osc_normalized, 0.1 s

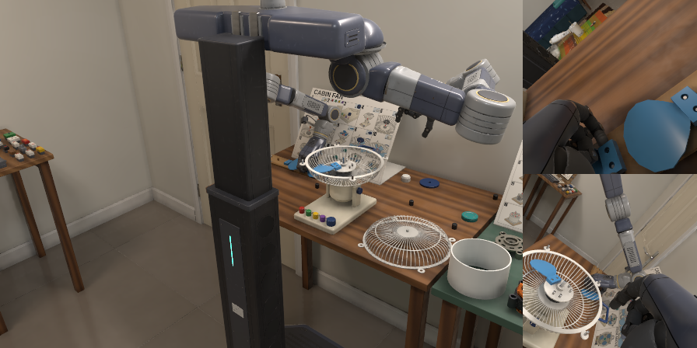R 362 -220 314, 1 29 -96, 3 96 29, 51, tips 15 2 124, 15 92 126, 6 43 74, -10 40 66, -22 39 60. L 441 233 5, 1 0 -100, 100 -1 1, 18, tips 17 -23 106, 17 -68 107, 7 -43 72, -9 -40 64, -21 -39 57. Base. Camera -843 -822 811, 63 64 -44, 69 -72 -6

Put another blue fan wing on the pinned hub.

[0.000, 0.000, 0.000, 0.000, 0.000, 0.000, -0.08, 0.000, 0.000, 0.000, 0.000, 0.000, 0.000, 0.000, 0.000, 0.000, 0.000, 0.000, 0.000, 0.000, 0.000, 0.000, 0.001, -0.003, 0.004, 0.000, 0.001, 0.007, 0.95, 0.000, -0.008, 0.000, 0.000, 0.006, 0.000, 0.000, 0.000, -0.007, 0.000, 0.000, -0.008, 0.000, 0.000, 0.000, 0.000, 0.000, 0.000]
